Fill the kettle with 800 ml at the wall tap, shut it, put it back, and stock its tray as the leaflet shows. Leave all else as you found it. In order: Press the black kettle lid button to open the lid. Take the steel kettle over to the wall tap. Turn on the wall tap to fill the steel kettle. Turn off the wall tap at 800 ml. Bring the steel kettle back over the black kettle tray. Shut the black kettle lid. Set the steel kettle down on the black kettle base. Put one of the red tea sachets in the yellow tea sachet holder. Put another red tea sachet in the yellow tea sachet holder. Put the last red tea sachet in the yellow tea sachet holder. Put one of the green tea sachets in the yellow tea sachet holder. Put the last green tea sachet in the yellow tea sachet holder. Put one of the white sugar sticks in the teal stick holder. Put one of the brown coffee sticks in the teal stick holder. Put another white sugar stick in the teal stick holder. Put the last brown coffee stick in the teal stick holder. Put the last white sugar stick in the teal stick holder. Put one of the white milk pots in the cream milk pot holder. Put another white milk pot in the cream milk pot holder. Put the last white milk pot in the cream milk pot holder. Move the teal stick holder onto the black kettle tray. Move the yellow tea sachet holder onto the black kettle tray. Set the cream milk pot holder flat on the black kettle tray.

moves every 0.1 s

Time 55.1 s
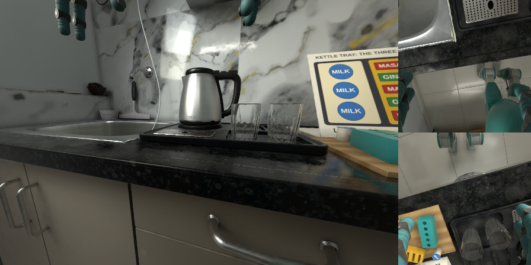C511 R534469286499600500413499549126t500425646i512574647m488574647e597425249 L459464308500600500587500450126t500575645i512426647m488426647e392422278 E529511

hold
R500497500e500502503 L500498500e499502504
R500491499e500505507 L499492499e497502511
R499485499501500500500e500502508 L499484499e496497514
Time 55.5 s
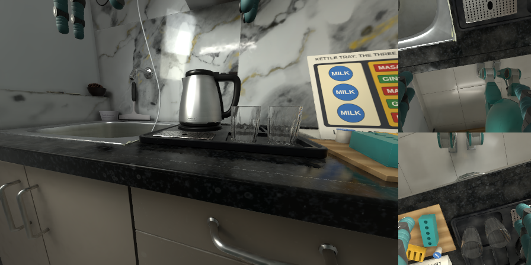C511 R534468285499600501413499549126t500425646i512574647m488574647e597429250 L458464308500600500587500450126t500575645i512426647m488426647e392425280 E529511

R499478500e498495507 L500478499501500500500e497490512
R500473499500500499500e495490505 L500474499e499483506
R500473499500500499500e495487502 L500474499e500479501
R499477499e496486500 L500477499500500499500e499478497
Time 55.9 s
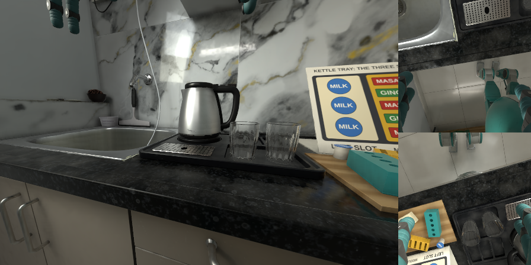C511 R533466284500600502413499549126t500425646i512574647m488574647e595434251 L457462306500600501587500450126t500575645i512426647m488426647e391428282 E529511

R499479500501500500500e497485498 L500479500e498476495
R499480500e497483496 L500479500e499473493
R500480499e496483495 L500480499501500500500e499471491
R500480499e495483495 L500480499e500468488
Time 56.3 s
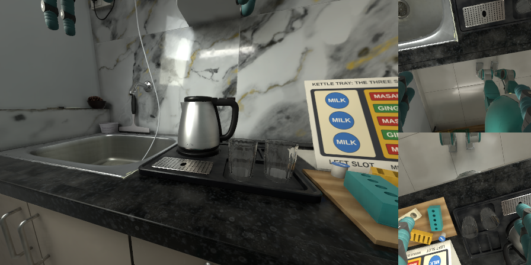C511 R532468282500600502413499549126t500425646i512574647m488574647e593438248 L457464305501600502587500450126t500575645i512426647m488426647e389428277 E529511

R500479499e494482494 L500479500e501465486
R500481500e494484492 L500480500e503463484
R500483501e493486491 L501483501e505462483
R501490502499500500500e493491491 L501489502499500500500e508462483
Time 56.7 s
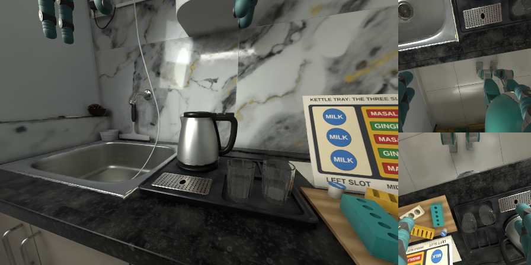C511 R531472282500600502413499549126t500425646i512574647m488574647e589444244 L456469304501600502587500450126t500575645i512426647m488426647e390424269 E529511

R502497503498500501500e494500495 L502496503498500501500e508473489
R502504503e498507500 L502502503
Re500507503 L501504503
hold
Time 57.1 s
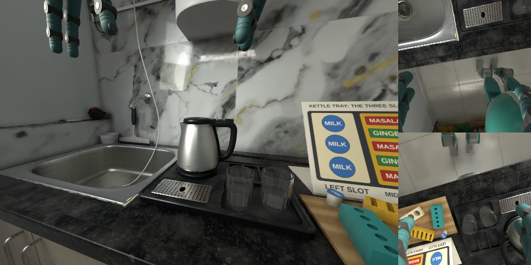C511 R532478282499600500413499549126t500425646i512574647m488574647e588449242 L456473305499600500587500451126t500575645i512426647m488426647e393420267 E529511

hold
hold
E493500
E470501
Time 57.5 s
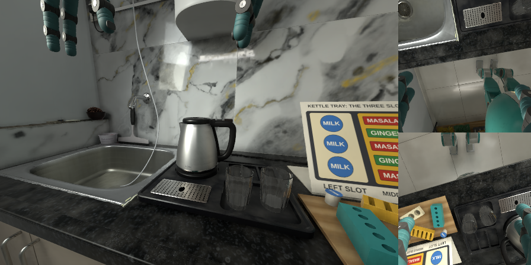C511 R531477283499600500412499548126t500425646i512574647m488574647e587449244 L455473304500600500588500452126t500575645i512426647m488426647e392421265 E528511

E440503
E416504
E410504
E428504
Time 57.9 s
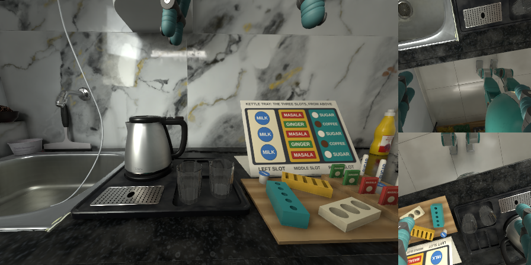C512 R509477289499600500401499516126t500425646i512574647m488574647e576448271 L431472283500600500599500484126t500575645i512426647m488426647e385420226 E509512

hold
hold
hold
hold
hold
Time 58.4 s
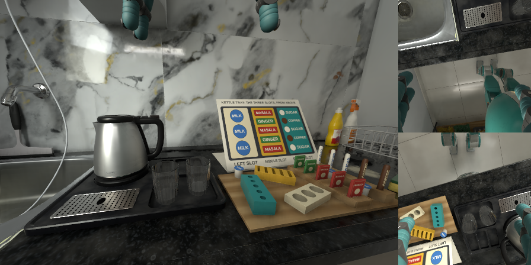C512 R503476289499600500400499505126t500425646i512574647m488574647e570448278 L425472276500600500600500494126t500575645i512426647m488426647e385420214 E503512

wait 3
B500502501
B501506502
B501509502
B501512503
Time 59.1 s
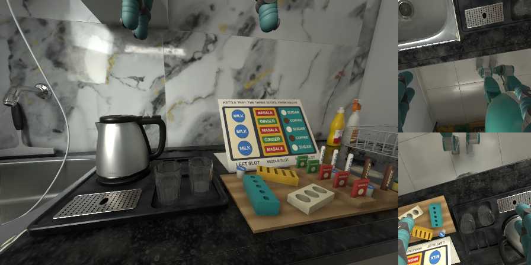C512 R503476289499600500400499505126t500425646i512574647m488574647e570448278 L425472276500600500600500494126t500575645i512426647m488426647e385420214 E503512

B502514504
B502517506
B503520506
L499500500 B503522507
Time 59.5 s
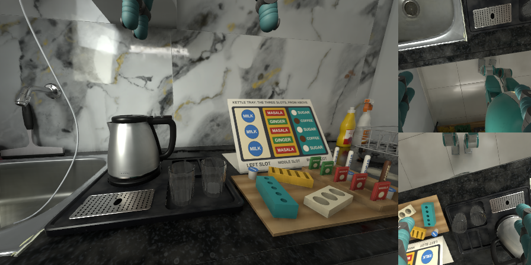C512 R503476289499600500400499505126t500425646i512574647m488574647e570448278 L425472276500600500600500494126t500575645i512426647m488426647e385420214 E503512

B503525507
B503527508
B503529509
B504531510
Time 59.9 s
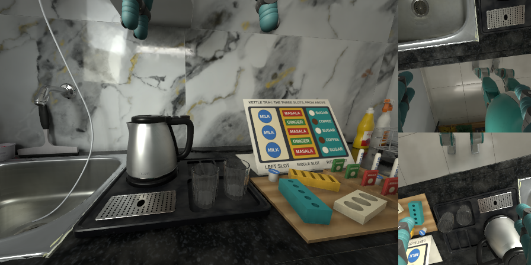C512 R503476289499600500400499505126t500425646i512574647m488574647e570448278 L425472276500600500600500494126t500575645i512426647m488426647e385420214 E503512

B504533510
B504534510
B504535510
B504537511
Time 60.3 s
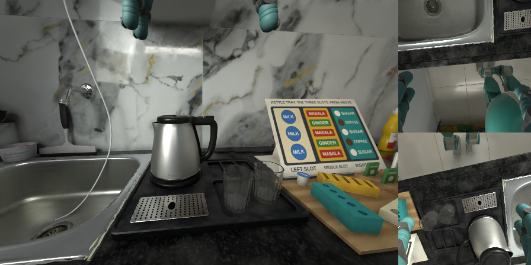C512 R503476289499600500400499505126t500425646i512574647m488574647e570448278 L425472276500600500600500494126t500575645i512426647m488426647e385420214 E503512

B504538512
B505538512
B505538511
B505539511
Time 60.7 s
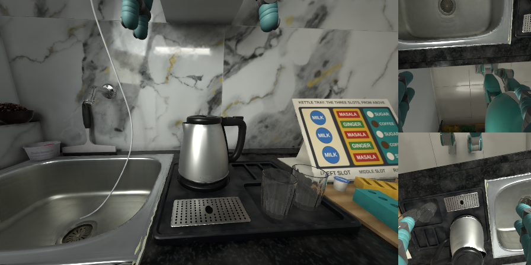C512 R503476289499600500400499505126t500425646i512574647m488574647e571448278 L425472276500600500600500494126t500575645i512426647m488426647e385420214 E503512

B505539512
B504539512
B504538512
B504537511
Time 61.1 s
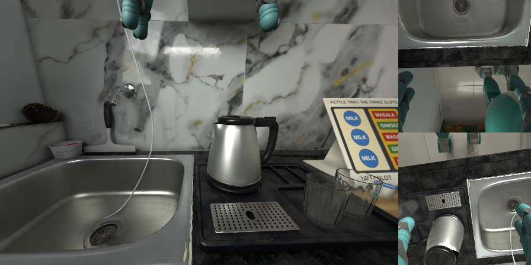C512 R503476289499600500400499505126t500425646i512574647m488574647e571448278 L425472276500600500600500494126t500575645i512426647m488426647e385420214 E503512

B504536511
B504535510
B504534510
B504532510
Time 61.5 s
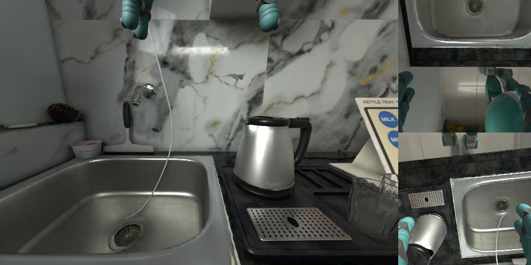C512 R503476289499600500400499505126t500425646i512574647m488574647e571448278 L425472276500600500600500494126t500575645i512426647m488426647e385420214 E503512

B504530509
B504528508
B503526508
B503523508
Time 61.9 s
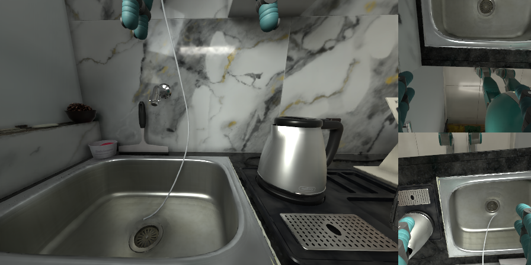C512 R503476289499600500400499505126t500425646i512574647m488574647e570448278 L425472276500600500600500494126t500575645i512426647m488426647e385420214 E503512

B502521506
B502519505
B502516505
B502513504
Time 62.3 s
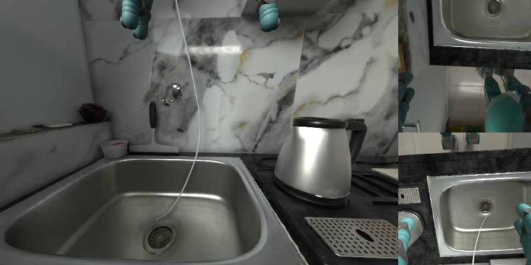C512 R503476289499600500400499505126t500425646i512574647m488574647e571448278 L425472276500600500600500494126t500575645i512426647m488426647e385420214 E503512

B501510503
B501507502
B501504502
hold
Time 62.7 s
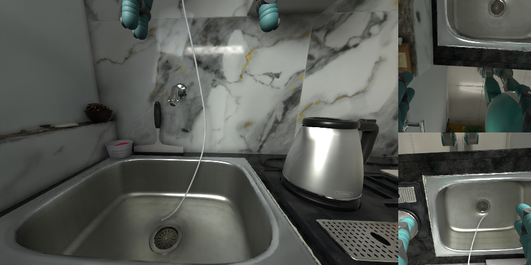C512 R503476289499600500400499505126t500425646i512574647m488574647e571448278 L425472276500600500600500494126t500575645i512426647m488426647e385420214 E503512

hold
hold
hold
hold
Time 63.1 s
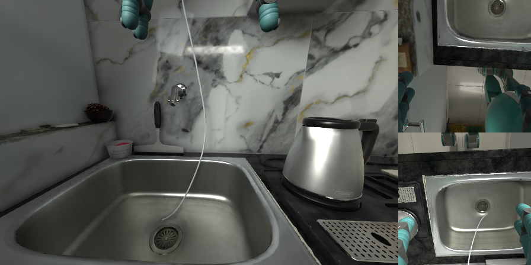C512 R503476289499600500400499505126t500425646i512574647m488574647e570448278 L425472276500600500600500494126t500575645i512426647m488426647e385420214 E503512

hold
E489500
E467500
E445500
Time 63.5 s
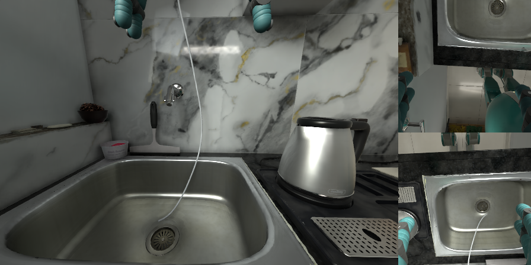C512 R499476289499600500400499501126t500425646i512574647m488574647e568448282 L423472272500600500600500499126t500575645i512426647m488426647e385420208 E500512

E438500
E453500
hold
hold
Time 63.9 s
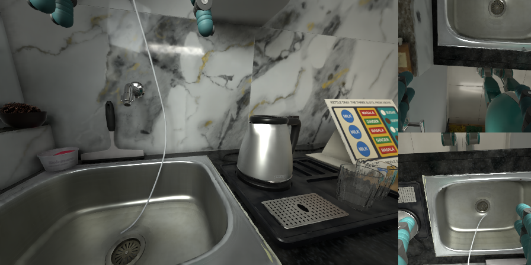C512 R485476287499600500402499479126t500425646i512574647m488574647e554448294 L414472254500600500598500520126t500575645i512426647m488426647e391420183 E488512

hold
hold
hold
hold
R514504508503493498500t500502500i500498500m500498500e514493499
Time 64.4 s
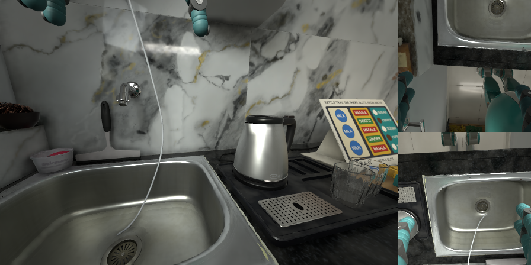C512 R485477287499600500403500476126t500425646i512574647m488574647e553448295 L414472253500600500598500522126t500575645i512426647m488426647e392420182 E487512

R528508517507485495500t500511500i500489500m500489500e529486498
R537509522509481494500t500512500i500488500m500488500e538483496
R540511524509479494500t500510499i500489499m500489499e542481493
R541510525510478493500t500507499i500490499m500490499e544479488
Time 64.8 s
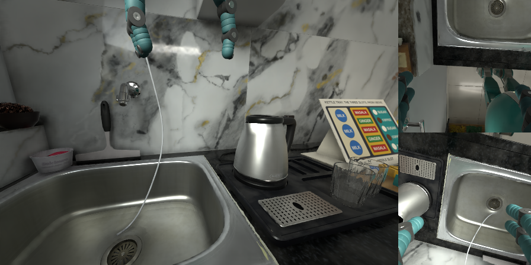C512 R502481297506599515415513450104t500438646i512560647m488560647e568441293 L414472253500600500598500522126t500575645i512426647m488426647e392420182 E487512

R541511525510478493500t500506500i500489500m500489500e543487488
R541511524510478494500t500506500i500488500m500488500e542500491
R542513525510478493500t500506500i500487500m500487500e542509493
R542511526510478493500t500508500i500488500m500488500e543511490
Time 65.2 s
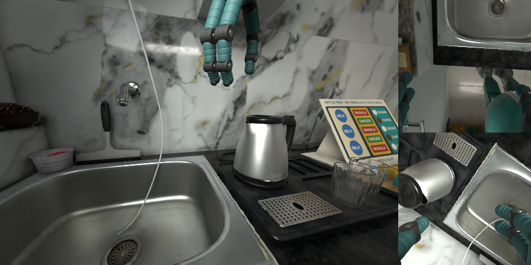C512 R518485308508595531435528430085t500445646i512547647m488547647e588440289 L414472253500600500598500522126t500575645i512426647m488426647e392420182 E487512

R541511525510478493500t500508500i500489500m500489500e544511486
R541511524510478493500t500509500i500495500m500495500
R542512524510478493500t500509500i500495500m500495500
R542512525510478494500t500509500
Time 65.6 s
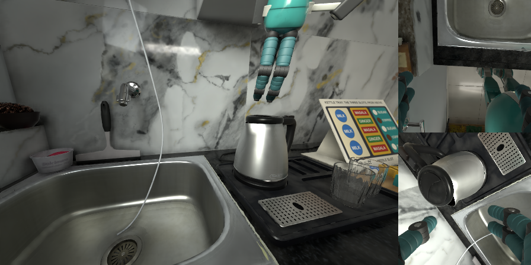C512 R539491321503587549468548418063t500456646i512537647m488537647e608445281 L414472253500600500598500522126t500575645i512426647m488426647e392420182 E487512

R542512525510478494500t500499500i500498500m500498500
R542512525510478493500t500505499i500493499m500493499
R542511525511478493500t500503500i500499500m500499500
R542512525510478494500t500505500i500501500m500501500
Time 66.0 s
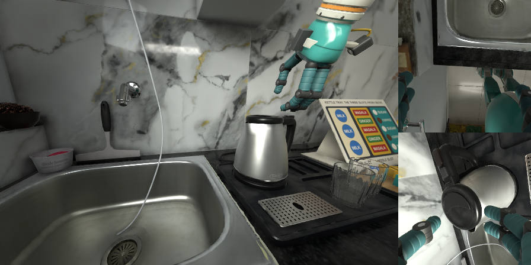C512 R557496332493578562501562422055t500461645i512533646m488533646e626450264 L414472253500600500598500522126t500575645i512426647m488426647e392420182 E487512

R540512524510478494500t500503500
R535510521509481494500t500502500
R528507517507486496500
R518504511505491498500
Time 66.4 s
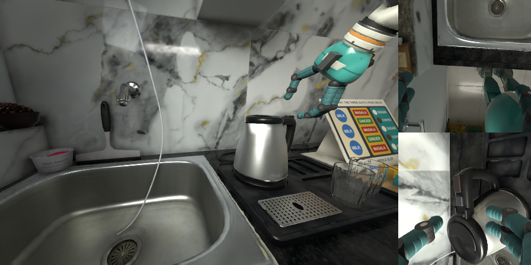C512 R571500341482572568525570433055t500463645i512535646m488535646e635451250 L414472253500600500598500522126t500575645i512426647m488426647e392420182 E487512

R510503506503495498500
R504501503501498499500
R501501501500499500500
hold
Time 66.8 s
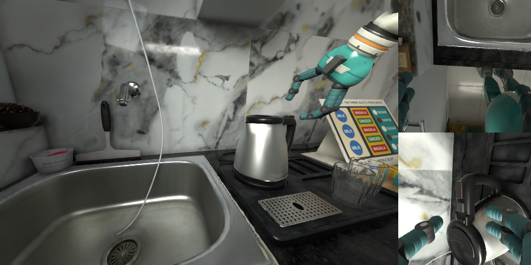C512 R573500342480571568528571435055t500463645i512535646m488535646e636451248 L414472253500600500598500522126t500575645i512426647m488426647e392420182 E487512

hold
R499507503
R498515506
R498521509
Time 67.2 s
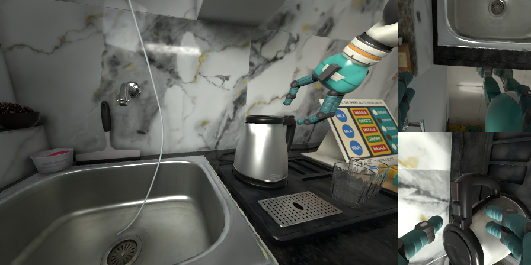C512 R573504343480571568528570435055t500463645i512535646m488535646e635452250 L414472253500600500598500522126t500575645i512426647m488426647e392420182 E487512

R498521509
R499517506
R499512503
R499510501
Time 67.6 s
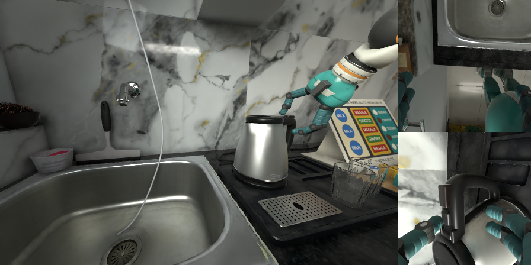C512 R572511346480571568528571435055t500463645i512535646m488535646e634455254 L414472253500600500598500522126t500575645i512426647m488426647e392420182 E487512

R500508500
R501505500
hold
hold
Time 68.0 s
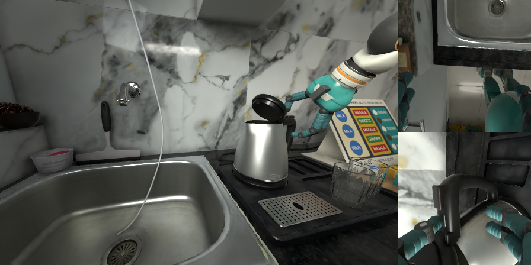C512 R572513346480570568528571435055t500463645i512535646m488535646e634455254 L414472253500600500598500522126t500575645i512426647m488426647e392420182 E487512

hold
Rt500501500
hold
Rt500502500
R502497498
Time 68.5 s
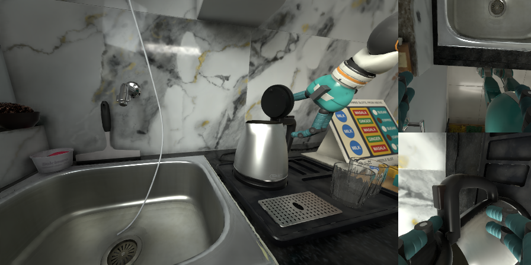C512 R572513346480570568528571435055t500463645i512535646m488535646e634455254 L414472253500600500598500522126t500575645i512426647m488426647e392420182 E487512

R506490495500500499500
R513490491503495496500
R520496488507487491500
R521504491510483488500t500499500
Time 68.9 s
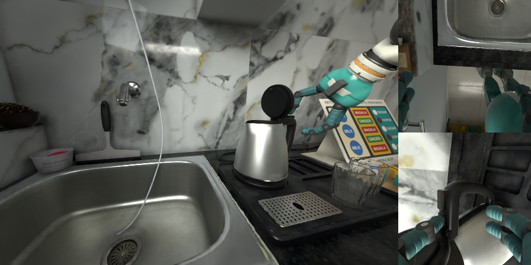C512 R578510343479568570539571442054t500464645i512535646m488535646e637452246 L414472253500600500598500522126t500575645i512426647m488426647e392420182 E487512

R514509497511482487500t500499500
R509513503511482486500
R506515506512483486500
R506516506512483487500
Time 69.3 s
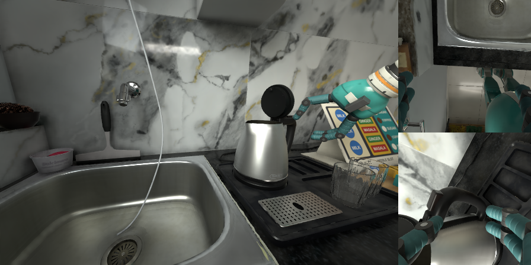C512 R582515343473561575566568468054t500463645i512535646m488535646e638452243 L414472253500600500598500522126t500575645i512426647m488426647e392420182 E487512

R505516505512483487500
R505515505511484487500
R504513504509487489500
R503510503507491492500
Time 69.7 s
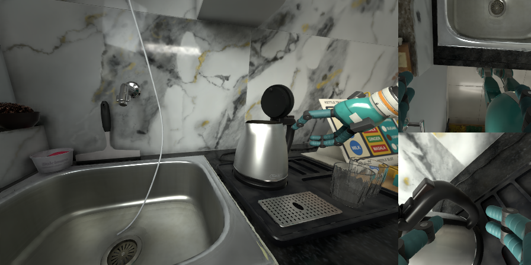C512 R584521345467555577581558494054t500463645i512535646m488535646e638454244 L414472253500600500598500522126t500575645i512426647m488426647e392420182 E487512

R502506502504494495500
R501502501502497497500
hold
hold
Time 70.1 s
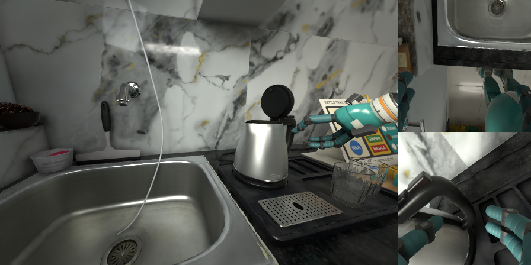C512 R585523346464553577585552504054t500463645i512535646m488535646e638455245 L414472253500600500598500522126t500575645i512426647m488426647e392420182 E487512

hold
R498506507501499501500
R496512514503497501500
R496516516504497500500
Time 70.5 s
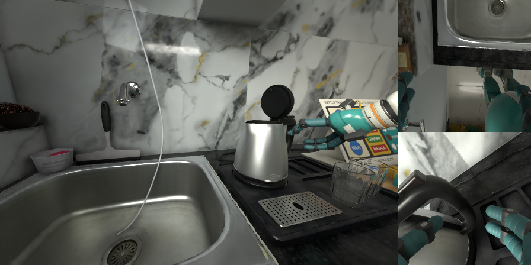C512 R584527350462551577585552508054t500463645i512535646m488535646e638458248 L414472253500600500598500522126t500575645i512426647m488426647e392420182 E487512

R496515516504497500500
R495513517503498502500
R494512517503501504500
R493510515502505507500
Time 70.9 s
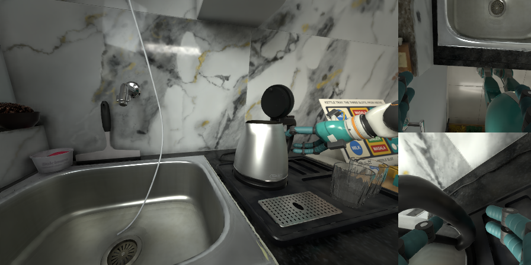C512 R582532356459546579583555511054t500463645i512535646m488535646e637468253 L414472253500600500598500522126t500575645i512426647m488426647e392420182 E487512

R493508513501508511500
R492506513500509513500
R492506513500509514500
R493505514500509514500e495522507
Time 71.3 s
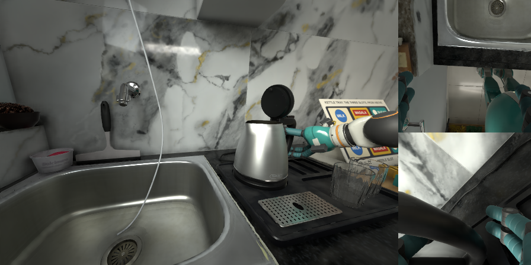C512 R578535362462538584572569501054t500463645i512535646m488535646e636480256 L414472253500600500598500522126t500575645i512426647m488426647e392420182 E487512

R493505512500508512500e495518507
R495501507500505507500e497512504
Re499505501
hold
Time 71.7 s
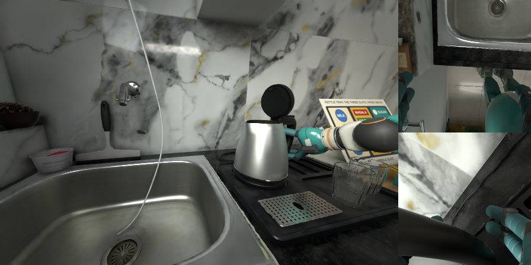C512 R577536366464534587563577496054t500463645i512535646m488535646e635485258 L414472253500600500598500522126t500575645i512426647m488426647e392420182 E487512

hold
R500502500
hold
R500499500500501501500t500508500i500492500m500492500
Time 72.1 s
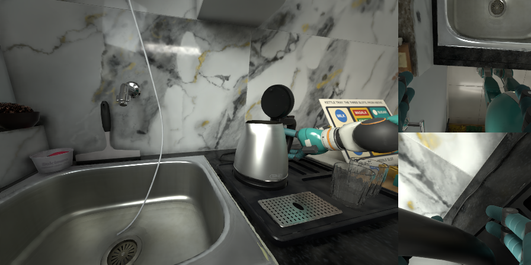C512 R577536366464534587563577496054t500464645i512535646m488535646e635485258 L414472253500600500598500522126t500575645i512426647m488426647e392420182 E487512

R501498500500502503500t500512500i500488500m500488500
R501498501500503504500t500512500i500488500m500488500
R501498501500503505500t500502500i500499500m500499500
R501497501500504505500t500510497i500493498m500493498
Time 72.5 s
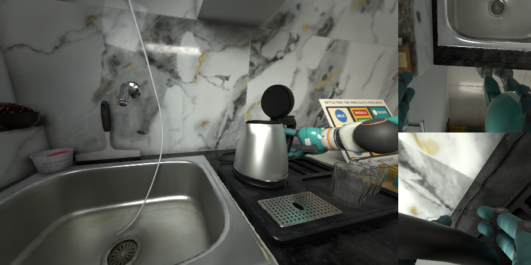C512 R577535366466532588558581493034t500474645i512525646m488525646e635486257 L414472253500600500598500522126t500575645i512426647m488426647e392420182 E487512

R502497501499504505500t500502500i500498500m500498500
R501497501499503505500t500509498i500493499m500493499
R502497501500503505500t500500501i500499501m500499501
R502497501500504504500t500504499i500497499m500497499
